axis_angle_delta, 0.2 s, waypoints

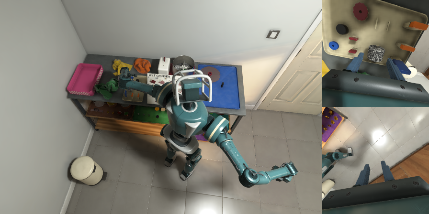R 150 -675 148, 0 0 -100, 10 -99 0, 33. L 69 719 82, 0 0 -100, -82 -57 0, 67. Base. Camera -551 -344 1578, 36 38 -85, 67 -74 -4

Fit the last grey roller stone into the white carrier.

right position: 0.0 0.0 0.0
left position: 0.0 -0.1 -1.1; rotation: -0.06 1.00 -0.01 0.7
base: 0.0 0.0 0.0
